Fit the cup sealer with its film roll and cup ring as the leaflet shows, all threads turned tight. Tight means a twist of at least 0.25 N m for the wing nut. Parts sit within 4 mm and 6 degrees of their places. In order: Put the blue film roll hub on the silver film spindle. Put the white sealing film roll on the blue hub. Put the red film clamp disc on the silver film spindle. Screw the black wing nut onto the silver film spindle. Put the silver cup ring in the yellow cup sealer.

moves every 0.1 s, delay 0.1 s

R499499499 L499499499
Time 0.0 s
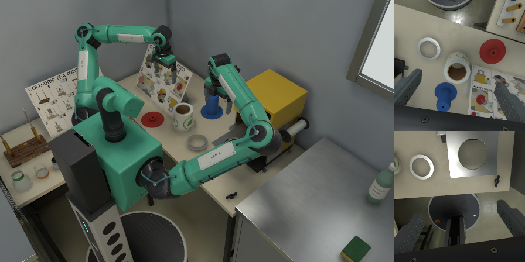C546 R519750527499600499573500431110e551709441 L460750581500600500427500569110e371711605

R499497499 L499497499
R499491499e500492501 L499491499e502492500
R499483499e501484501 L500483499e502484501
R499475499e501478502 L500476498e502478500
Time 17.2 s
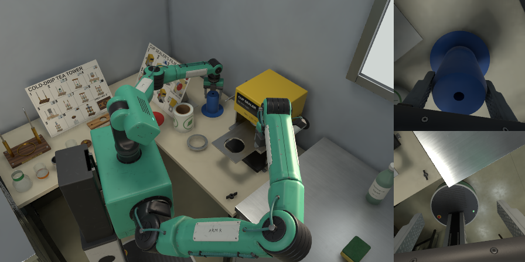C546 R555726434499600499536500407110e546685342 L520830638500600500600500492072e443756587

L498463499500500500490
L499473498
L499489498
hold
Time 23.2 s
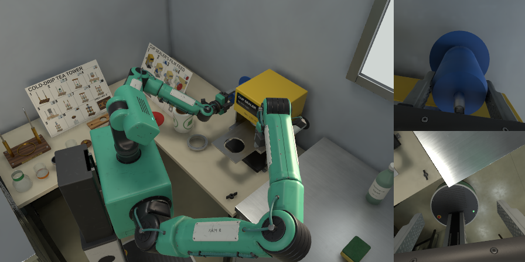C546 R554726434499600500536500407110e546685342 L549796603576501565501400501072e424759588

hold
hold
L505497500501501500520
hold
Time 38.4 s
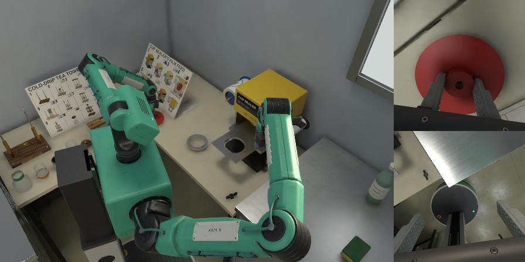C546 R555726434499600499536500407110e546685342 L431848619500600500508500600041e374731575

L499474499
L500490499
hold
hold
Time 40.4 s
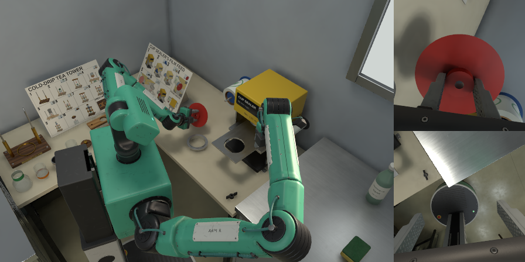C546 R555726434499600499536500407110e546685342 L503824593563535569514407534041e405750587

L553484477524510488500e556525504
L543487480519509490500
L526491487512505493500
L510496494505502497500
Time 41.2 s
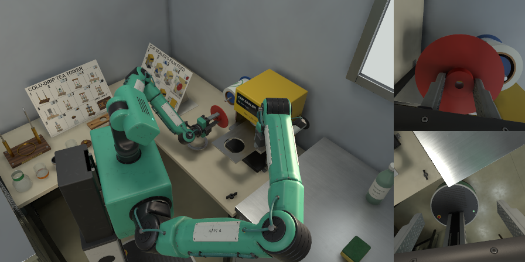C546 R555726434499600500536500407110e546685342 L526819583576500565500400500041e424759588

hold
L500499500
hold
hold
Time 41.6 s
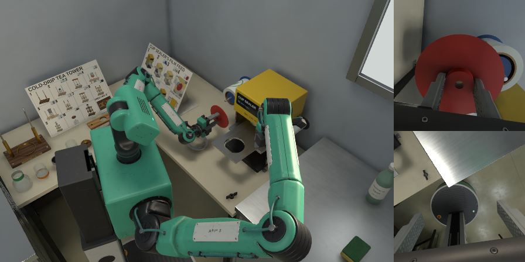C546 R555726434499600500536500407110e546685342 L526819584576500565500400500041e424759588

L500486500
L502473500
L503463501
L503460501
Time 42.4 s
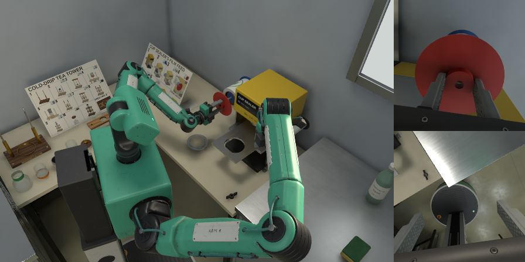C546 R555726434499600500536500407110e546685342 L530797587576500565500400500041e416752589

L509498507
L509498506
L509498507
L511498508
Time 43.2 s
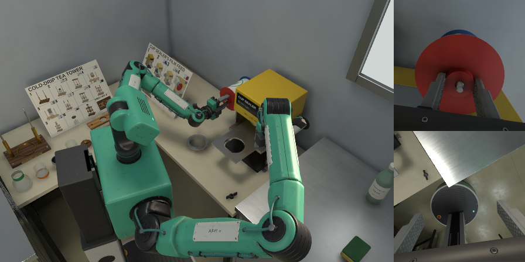C546 R555726434499600500536500407110e546685342 L539796595576500565499400500041e421751589

L503499502
hold
L500499500501500500500
hold
L500499500501500500515
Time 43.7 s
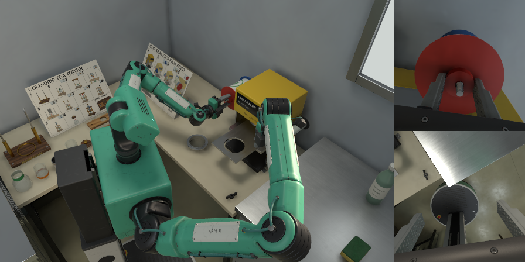C546 R555726434499600500536500407110e546685342 L540796595576500565500400500041e422751589

hold
hold
hold
L497498497
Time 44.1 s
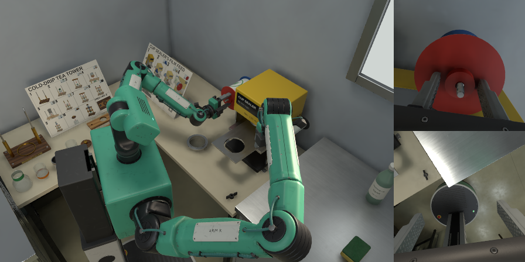C546 R555726434499600499536500407110e546685342 L540797595576500565500400499056e422751589

L487498488
L475499477500501501500
L468502463501507506500
L467506452502514512497
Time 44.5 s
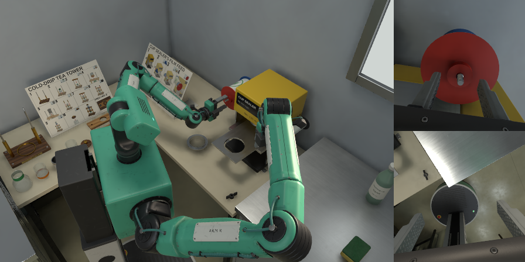C546 R555726434499600500536500407110e546685342 L532797587578502562504400499056e415750589

L470510446502520518500
L475512444503524522500
L478514443504526524500
L479515442504526525500
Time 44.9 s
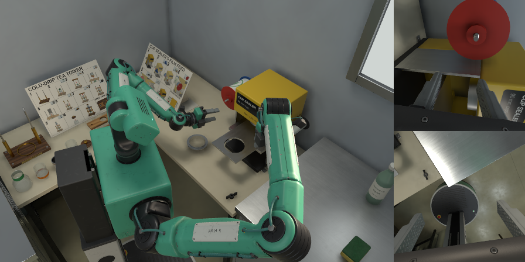C546 R555726434499600500536500407110e546685342 L520802564590526536532406489053e399745586

L479516441504526526500
L481517441504526526500
L485518441505526526497
Re501501500 L490520440506526527500e534502509
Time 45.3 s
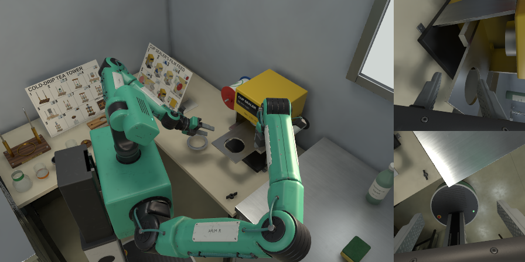C546 R555726434499600500536500407110e546685342 L513810540582557507556424467051e397744586

L498523440506525527500e563504512
L507525442507524527500e589502510
L516529445509523527500e610500502
L523529449510521525497
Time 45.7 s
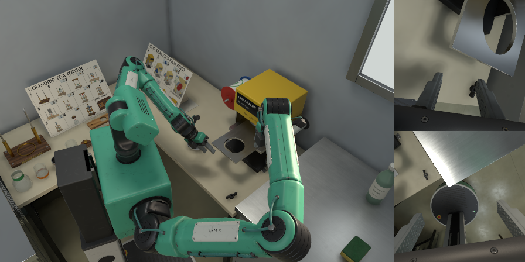C546 R555726434499600499536500407110e546685343 L516821516553584490564452440050e430745589

L528528451510520524500
L530526453510518523500
L532525456510516521500
L532525459509515520500
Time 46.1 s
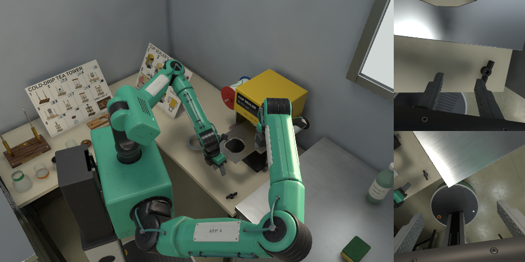C546 R555726434499600500536500407110e546685342 L529833496520598493556483419047e476744575

L529521464508513517500e569502447
L522515472506510513500
L512507485503506507500
L503502495
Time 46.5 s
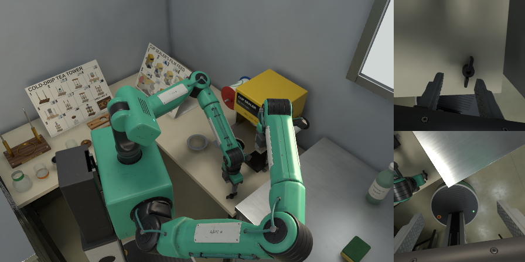C546 R555726433499600500536500407110e546685342 L539840483500600501544501410047e498745557

hold
hold
hold
hold
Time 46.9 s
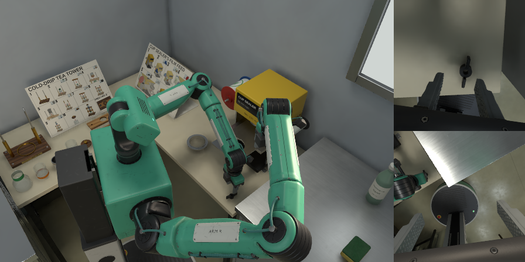C546 R555726433499600500536500407110e546685342 L539840483500600500544500410047e498745557

L501510494500499500500
L502521489
L502526491
L501525496500500499500
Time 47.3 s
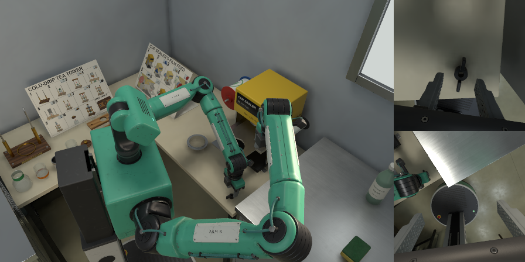C546 R555726433499600500536500407110e546685342 L540848480499600500545501411047e501751554

L499519500
L499513500500500499460
L499506500500500500460
L499502500500500500460
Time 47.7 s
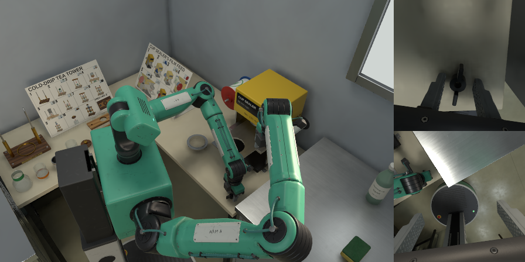C546 R555726433499600500536500407110e546685342 L540854480500600500545500411023e501755553

hold
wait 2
L499499500
L499492500
L499484500e501488501
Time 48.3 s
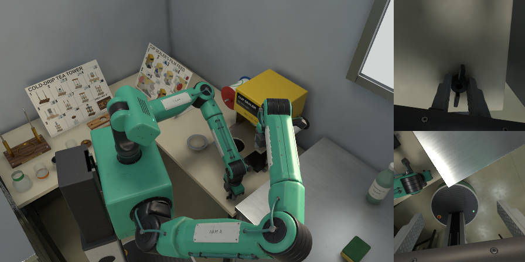C546 R555726433499600500536500407110e546685342 L540853480500600500545500411023e501754553

L499472500
L498466500
L498476500
L499491500
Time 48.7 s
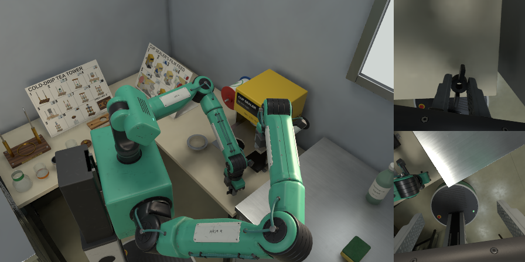C546 R555726433499600500536500407110e546685342 L540842480500600500545500411023e500748555

hold
hold
hold
hold
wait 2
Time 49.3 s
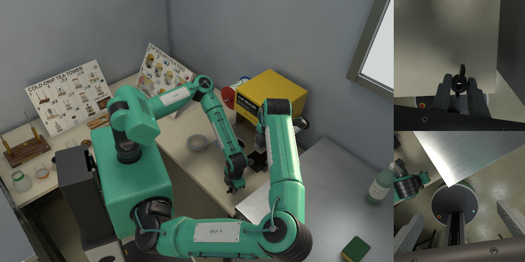C546 R555726433499600500536500407110e546685342 L540842480500600500545500411023e500747555

hold
L491499512498495495500
L482499524496489489500
L473498536494484484500
L469497543492481481500
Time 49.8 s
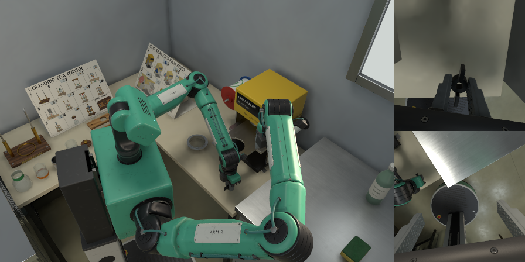C546 R555726433499600500536500407110e546685342 L534842489514599497556489418023e488747567

L468495546491479479500
L469495546491479479500
L471494547491478479500
L474492549491478478500
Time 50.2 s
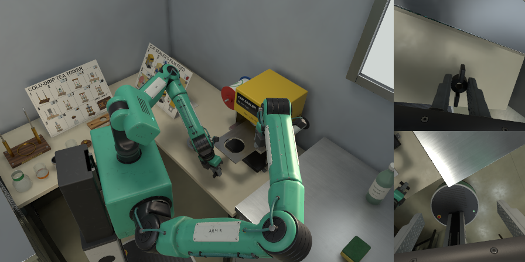C546 R555726434499600500536500407110e546685342 L522840507541591493570464438023e460751582

L477490550490477476500
L479488552490476476500
L484484552490476475500
L490480551490476475500
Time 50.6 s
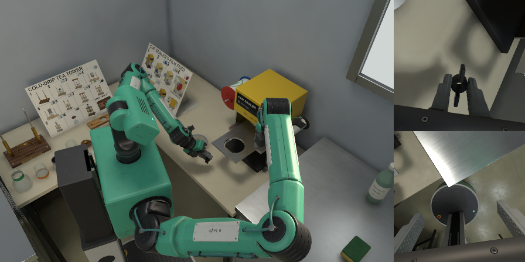C546 R554726434499600500536500407110e546685342 L511835533572569503567430474023e412753588

L497475548489477475500
L503470546489477475500
L509467544489477475500
L512465542489477475500
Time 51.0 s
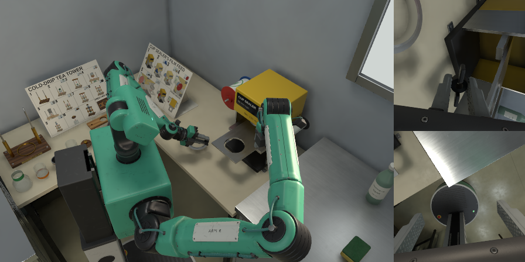C546 R555726434499600500536500407110e546685342 L511824553588542521542409506023e399749586

L515463542489477474500
L517462541489477475500
L519461540489477475500
L520462539489477476500e524510504
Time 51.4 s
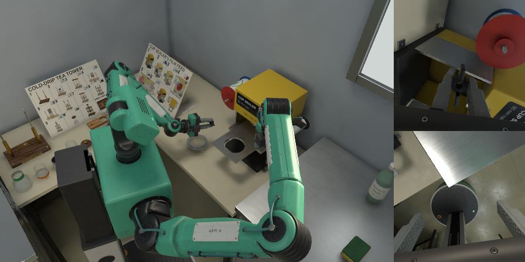C546 R555726434499600500536500407110e546685342 L519808571588515546501404529023e402751587

L523465539490480478500e528509504
L524471536492483482500
L522483526496490490500
L517493515499496497500
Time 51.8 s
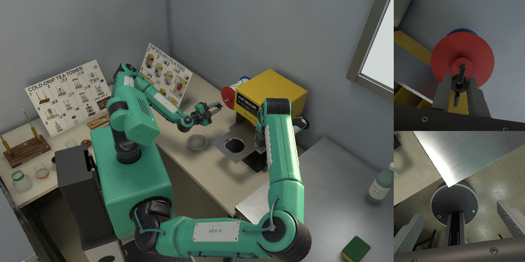C546 R555726434499600500536500407110e546685342 L529797586576500565469412536023e412754588

L509497507
hold
hold
hold
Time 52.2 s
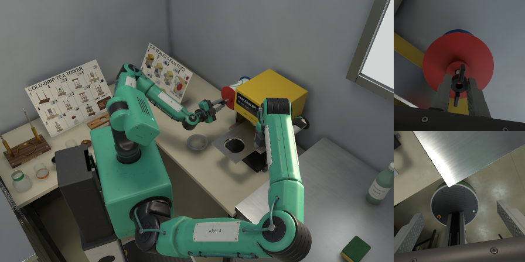C546 R555726434499600500536500407110e546685342 L531796588576500565469412536023e414755588

hold
hold
L500499498
hold
L500499498
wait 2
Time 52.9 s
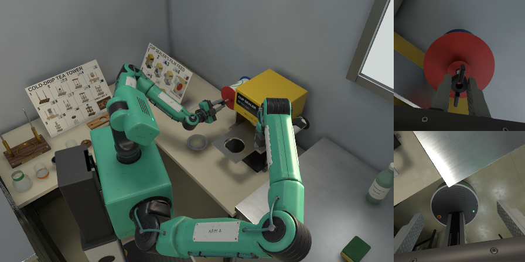C546 R555726434499600500536500407110e546685342 L531797588576500565469412536023e414755588

hold
L502498501
L504498504
L505498505
L506499504
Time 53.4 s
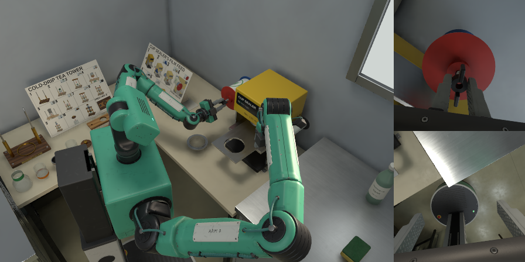C546 R555726434499600500536500407110e546685342 L533796590576500565469412536023e414755588

L507499505
L508498506
L507498505
L504499503502500502500
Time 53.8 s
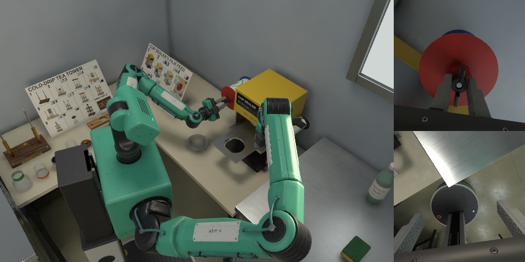C546 R555726434499600500536500407110e546685342 L536797592576500565469412536023e416755588

L503498501514500512500
L502499502528500524500
L502499501535500530500e506495501
L502499501536500531500
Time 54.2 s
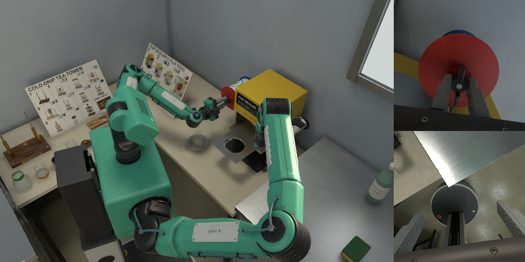C546 R554726434499600500536500407110e546685343 L536796592576500565496400505023e417754588

L502499501537500531500
L502499501535500529500
L502499501522500519500
hold
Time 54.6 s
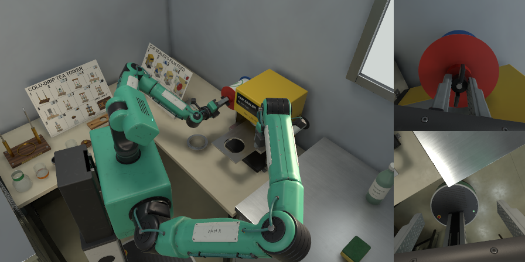C546 R555726434499600500536500407110e546685343 L536796592576500565532414462023e418753589

L502500501502500502500
hold
hold
L502500501500500500540
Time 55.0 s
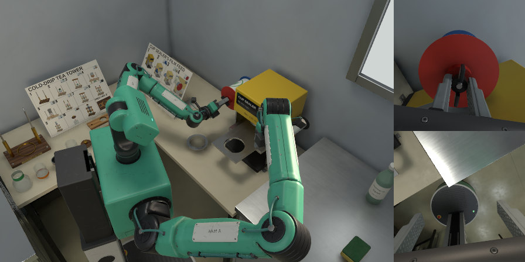C546 R554726434499600500536500407110e546685343 L536796592576500565534415460023e418753589

L502500501500500500540
L501500501500500500540
L499498499500500500525
hold
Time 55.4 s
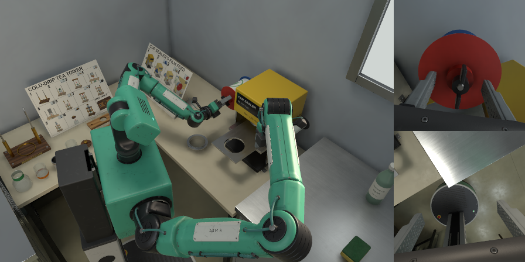C546 R555726434499600499535500407110e546685342 L537797593576500565534415460080e418753589

hold
L498500498
L490507496
L484514494
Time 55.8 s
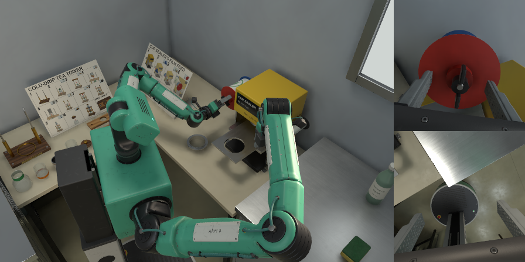C546 R555726434499600500536500407110e546685342 L536797593576500565533415460080e418753589

L490519492
L501520491e516508500
L503522495
L498521502
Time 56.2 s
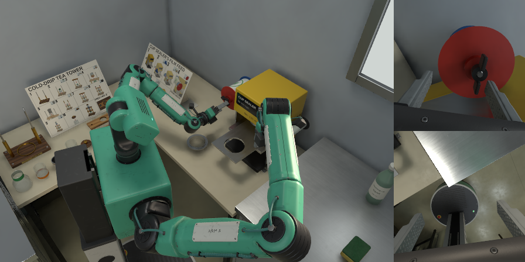C546 R554726434499600500536500407110e546685342 L534805590576500565533415460080e419756588

L490518510
L485512515
L483501518
L484491517
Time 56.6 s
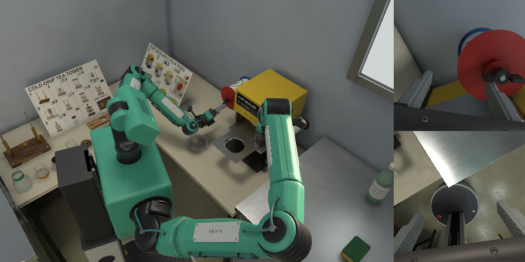C546 R555726434499600500536500407110e546685342 L529812596576500565534415460080e417756588

L489481512
L494475505
L501474497
L508478489
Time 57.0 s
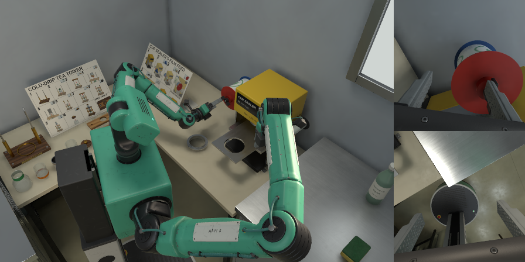C546 R555726434499600500536500407110e546685342 L526804599576500565534415460079e410752588

L514484483
L516494480
L514506481
L512515484e524511500
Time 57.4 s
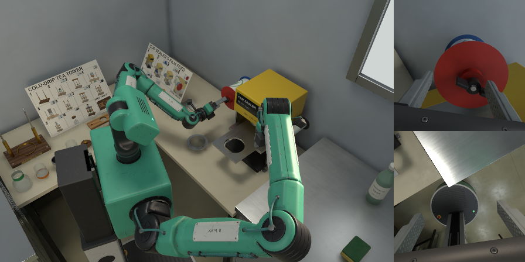C546 R555726434499600500536500407110e546685342 L532801592576500565534415460080e416754588

L506521492e519509500
L499523500e512508499
L491520509
L486515514
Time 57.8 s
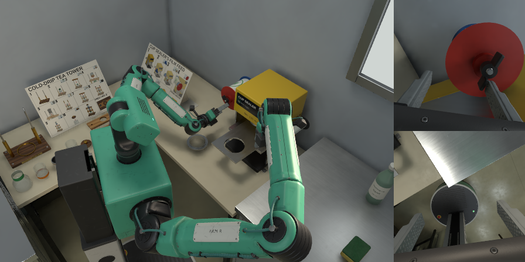C546 R555726434499600500536500407110e546685342 L533810591576499565533415460080e421757588

L483504518
L483494518
L487483514
L492476508
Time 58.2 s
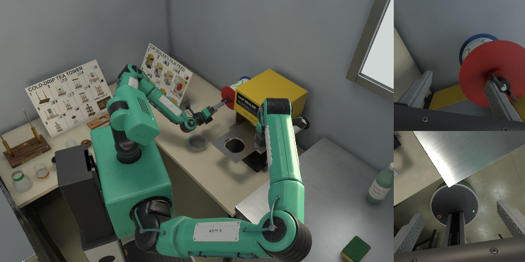C546 R555726434499600500536500407110e546685342 L527810598576500565534415460080e414754588

L500473499
L506476491
L512483484
L515491481
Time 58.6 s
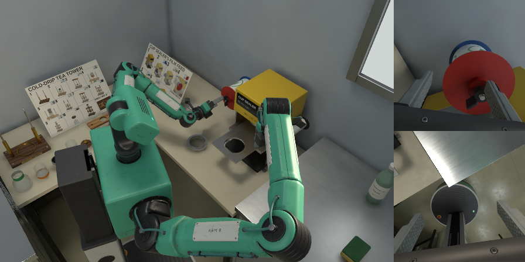C546 R555726434499600499536500407110e546685342 L529801597576500565534415460079e412752588

L515503481
L513513483
L507521490e520510500
L501523497
